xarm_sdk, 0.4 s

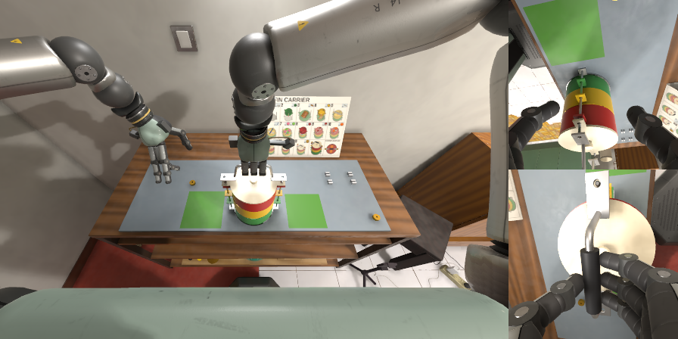R 456 2 301, 19 0 -98, -98 -1 -19, 13, tips 0 -17 145, 23 15 146, 0 14 147, -23 14 147. L 510 236 281, -3 -38 -93, 97 -25 6, 69, tips 0 44 145, 23 -101 131, 0 -42 147, -23 -102 130. Base. Head 0 52. Camera 131 2 698, 61 0 -79, 0 -100 0
right.set_servo_cartesian([456.2, 2.3, 300.9, -169.2, -0.1, -89.2])
right.set_gripper_position(90)
right.move_thumb(0.0, -17.3, 144.9)
right.move_index(23.0, 14.6, 146.0)
right.move_middle(0.0, 13.8, 147.0)
right.move_ring(-23.0, 13.6, 146.7)
left.set_servo_cartesian([509.9, 236.4, 280.5, 176.1, 21.8, 74.3])
left.set_gripper_position(465)
left.move_thumb(0.0, 44.3, 145.0)
left.move_index(23.0, -100.6, 131.0)
left.move_middle(0.0, -42.4, 146.8)
left.move_ring(-23.0, -102.2, 129.6)
base.move(0.0, 0.0, 0.0)
head.move(-0.1, 52.0)

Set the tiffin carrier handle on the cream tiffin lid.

right.set_servo_cartesian([455.7, 2.8, 294.1, -169.1, -0.1, -89.2])
right.set_gripper_position(0)
right.move_thumb(0.0, -8.6, 141.7)
right.move_index(23.0, 11.0, 144.6)
right.move_middle(0.0, 7.4, 144.4)
right.move_ring(-23.0, 9.0, 144.8)
left.set_servo_cartesian([509.6, 236.7, 280.5, 176.1, 21.8, 74.3])
left.set_gripper_position(471)
left.move_thumb(0.0, 44.9, 145.0)
left.move_index(23.0, -103.8, 128.0)
left.move_middle(0.0, -42.7, 146.8)
left.move_ring(-23.0, -102.5, 129.4)
head.move(0.0, 52.0)
